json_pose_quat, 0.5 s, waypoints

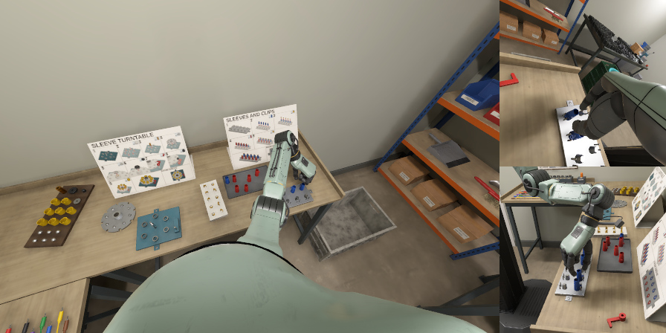R 537 -429 97, -2 3 -100, -67 -74 -1, 15, tips 20 32 149, 20 80 150, 8 53 87, -13 49 78. Base. Head -17 52. Camera 102 -23 884, 59 -18 -79, -29 -96 0
{"arm": {"position": [0.537, -0.429, 0.097], "rotation": [0.011, -0.933, 0.360, 0.015], "gripper": 0.015, "thumb": [0.020, 0.032, 0.149], "index": [0.020, 0.080, 0.150], "middle": [0.008, 0.053, 0.087], "ring": [-0.013, 0.049, 0.078]}, "base": [0.000, 0.000, 0.000], "head": [-0.298, 0.908]}

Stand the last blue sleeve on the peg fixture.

{"arm": {"position": [0.594, -0.349, 0.116], "rotation": [0.114, -0.991, -0.021, 0.064], "gripper": 0.014, "thumb": [0.020, 0.033, 0.149], "index": [0.020, 0.079, 0.150], "middle": [0.007, 0.052, 0.089], "ring": [-0.013, 0.049, 0.079]}}
